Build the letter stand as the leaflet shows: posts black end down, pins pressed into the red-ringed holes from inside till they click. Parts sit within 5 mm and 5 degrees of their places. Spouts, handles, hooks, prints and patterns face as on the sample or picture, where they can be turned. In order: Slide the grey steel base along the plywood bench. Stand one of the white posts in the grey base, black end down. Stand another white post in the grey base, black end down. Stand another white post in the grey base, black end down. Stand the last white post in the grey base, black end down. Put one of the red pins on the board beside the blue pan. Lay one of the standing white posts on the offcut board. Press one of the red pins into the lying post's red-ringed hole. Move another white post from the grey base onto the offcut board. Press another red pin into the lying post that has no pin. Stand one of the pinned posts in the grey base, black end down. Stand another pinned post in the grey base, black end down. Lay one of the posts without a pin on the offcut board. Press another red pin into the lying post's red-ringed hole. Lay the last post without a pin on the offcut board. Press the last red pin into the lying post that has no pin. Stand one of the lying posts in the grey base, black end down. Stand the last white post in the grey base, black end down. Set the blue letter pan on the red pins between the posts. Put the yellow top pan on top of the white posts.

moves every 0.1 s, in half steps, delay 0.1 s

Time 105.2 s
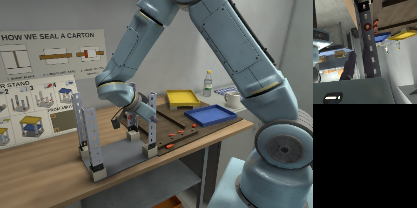C523 R497579406555572542441498581021e521480376

R500500500500500500478
hold
hold
hold
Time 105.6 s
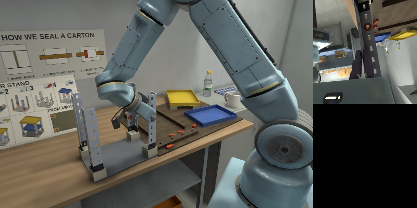C523 R497579406555572541442498581002e521480376

hold
R500500500500500500500
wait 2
R498502500502500498500
R496502499e495506507
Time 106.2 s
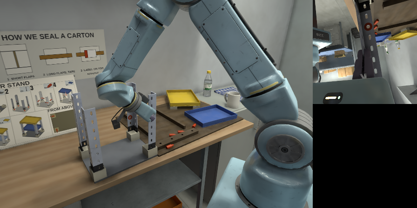C523 R497579406555572541441499581002e521480376

R496500501501498496500
R498498500
R500496500
R500492500
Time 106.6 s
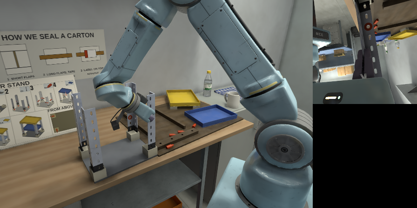C523 R496579406557571542441500581002e520481377

R500490500
hold
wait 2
R500488498
R500486498
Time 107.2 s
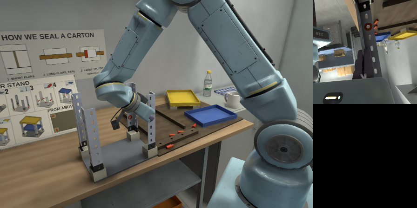C523 R496579406556571541441500581002e520481377

R500486498
R500486498
hold
R500488498
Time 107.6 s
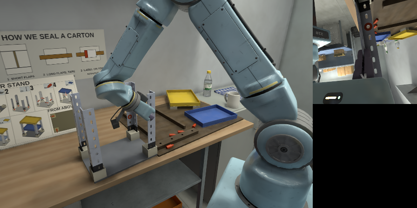C523 R496578406556571541441500581002e521481376

hold
hold
hold
R498490502500496498500
R498490502499494496500
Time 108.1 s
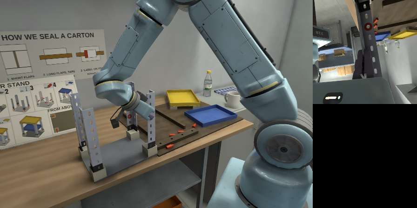C523 R496577406557571541441501580002e521481376

R501492496504502499500
R504492489510510502500
R499490496504500499500
R495488509495488495500
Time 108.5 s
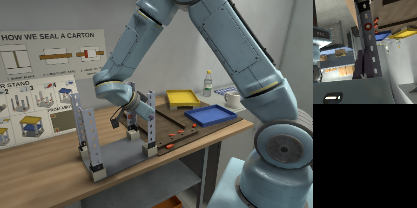C523 R497577405557571542442498582002e521480376

R498490502500498498500
R504492487508512503500
R501490494504502499500
R495488507495488495500
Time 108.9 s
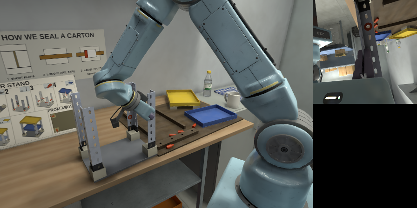C523 R497577405557571541442499581002e521480376

R498490502502496498500
R504492487508510503500
R499482492504504501500
R493480505497492494500
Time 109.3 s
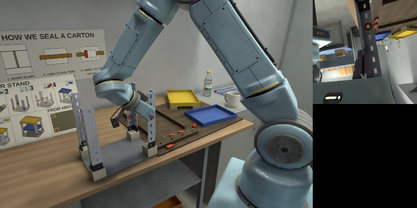C523 R497577405557571541442498582002e521480375

R495486505499494496500
R499492496502502500500
hold
hold
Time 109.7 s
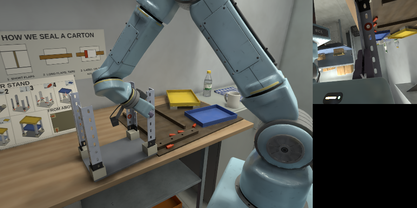C523 R496575406557571541441500581002e521480375

R500492498504500499500
hold
hold
hold
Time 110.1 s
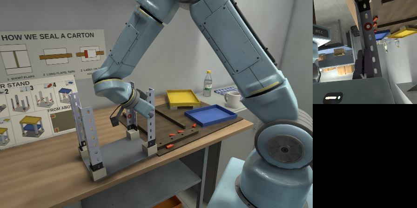C523 R496575406557571542441499581002e521480375

hold
R500490498
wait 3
R498490500499496496500
R496490503499494496500
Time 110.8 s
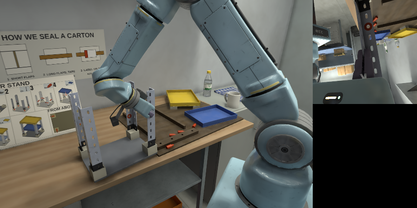C523 R496575406557571542441499581002e522480375

R501492494504502499500
R506494487508510503500
R499492496502500500500
R494490511495488493500
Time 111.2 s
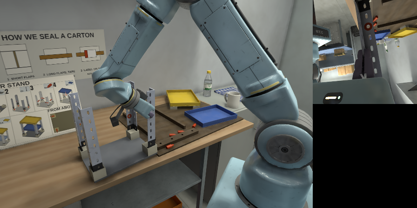C523 R496575405557571542442498581002e522479374

R498492502502498498500
R506492485508512503500
R501490494502502500500e505500505
R495490509495488493500e504504512
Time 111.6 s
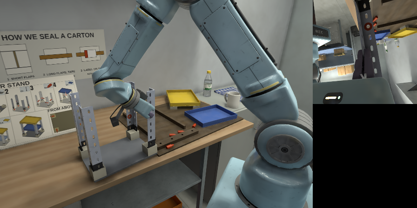C523 R496575405557571542442498581002e521479374

R499492504502498498500e500502500
R504492487508512503500e499496492
R501490494504502499500e499498494
R495490509495488493500
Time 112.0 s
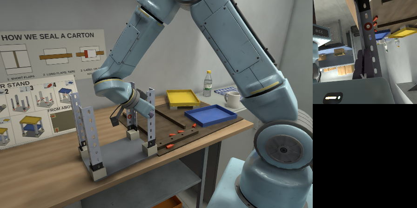C523 R496575405557571542442498582002e522480376

R498492502502498498500
R504492487508512503500
R499490494504502499500
R495490509495488495500
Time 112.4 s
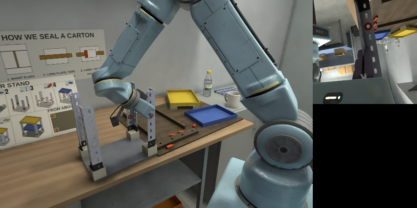C523 R496575405557570542442498582002e522480376

R498492502502498498500
R504492487508512503500
R499490494502500500500
R495488509495488495500
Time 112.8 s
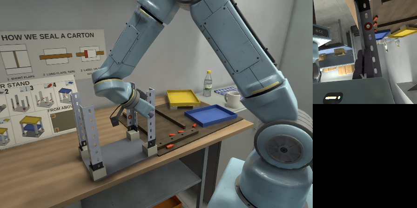C523 R496575405557570542442498582002e522480375

R498490502502498498500
R504492487508512503500
R501490494504502499500
R493488509495488495500
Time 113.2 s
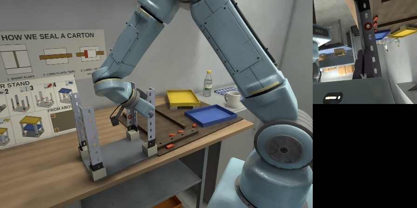C523 R496575405557570542443498582002e522480375

R498490502502498498500
R504492487508512503500
R499490494502502500500
R493488509495488495500
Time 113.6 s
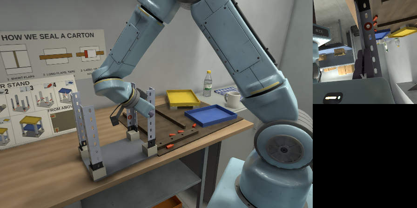C523 R496575405557571542443498582002e522479375

R498490502502496498500
R504492487508512503500
R501490494502502500500
R495490509495488495500
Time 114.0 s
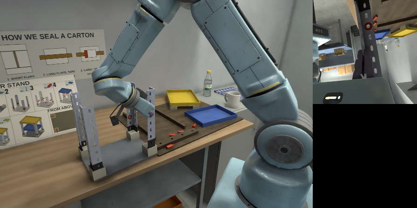C523 R496574405557570542443498582002e522479375

R498490502502498498500
R504492487508512503500
R499490494502502500500
R493488509495488495500
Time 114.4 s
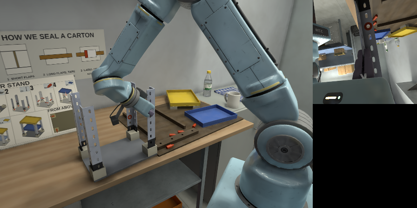C523 R496574405557570542443498582002e522479374

R498490502502498498500
R504492485509512505500
R501490492504504501500
R495490509497488494500
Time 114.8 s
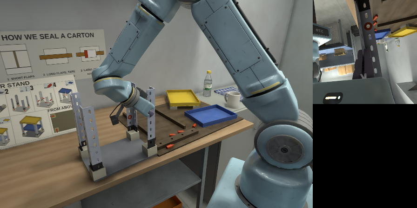C523 R497574405557571541443498582002e522479374

R495490509497492494500
R499490496502502500500
hold
hold
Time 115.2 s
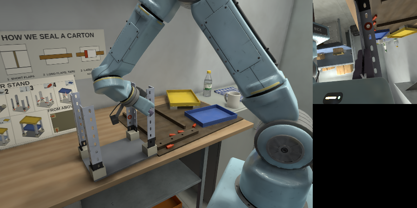C523 R496574406557570542441500580002e522479374

R500492498
hold
hold
R496490503499496496500
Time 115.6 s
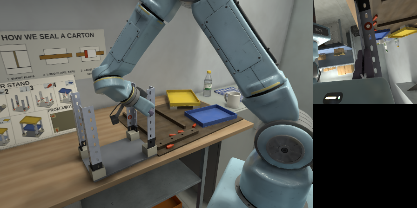C523 R496574406557571542441499581002e523479374

R495490505497494494500
R501494494504502501500
R509494480513510508500e508494497
R499490494502500500500e503500506
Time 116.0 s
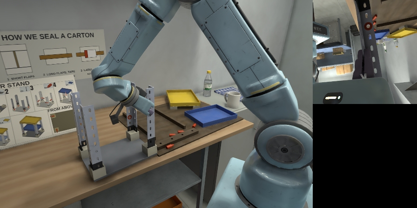C523 R496574406557570542441500580002e522479374

R488488516488490490500e496506511
R497492505499498496500e498500498
R510492482515508508500e506490485
R503488492504502501500e503496492
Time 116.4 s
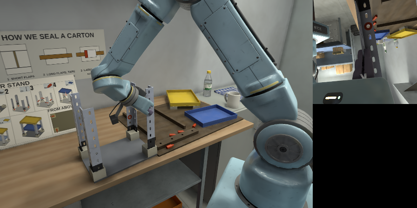C523 R496574407558570542440501580002e522479376

R490488514489492492500e495506507
R495492507499498496500e498502500
R508492483515508508500e504492485
R502490490504500501500e503496492
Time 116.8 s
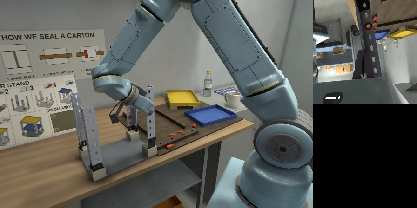C523 R496573407558570542440501580002e523479376

R490488514489490492500e497506507
R497492505499498496500e498502498
R508492483513508508500e504492485
R503488492504502501500e501496492
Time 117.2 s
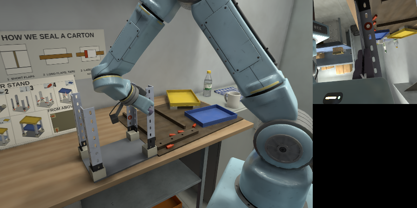C523 R496573407557570542440501580002e523479376

R490488514491492491500e495506507
R497492505499498496500e498502498
R509494480513508508500e506492485
R504490489507502503500e503494492
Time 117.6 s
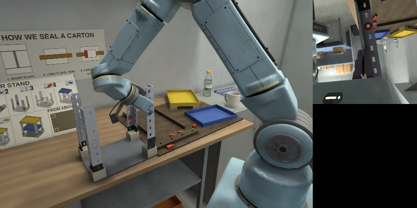C523 R496573407558570542440501580002e523479376

R490488512491492491500e495504505
R492490511495494493500e494504503
R501492496504500501500e501498494
R504490489507502503500e503496492
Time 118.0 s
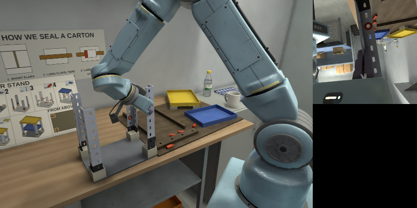C523 R496573407558570541440502580002e523479376

Re501498494
hold
hold
R497490505499496496500
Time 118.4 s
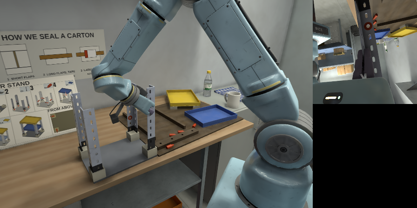C523 R496572406557571542441500581002e524479375

R495490507497496494500
R501492494506504501500
R509492480515508508500
R499490494504500499500
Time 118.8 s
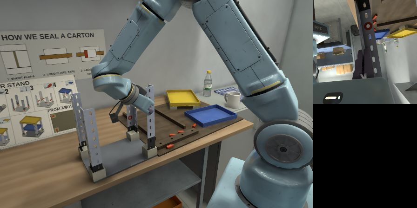C523 R496572405557570542441499581002e524478374

R488488514488490490500
R497492505497498496500
R510494482513508508500
R503492492507502503500
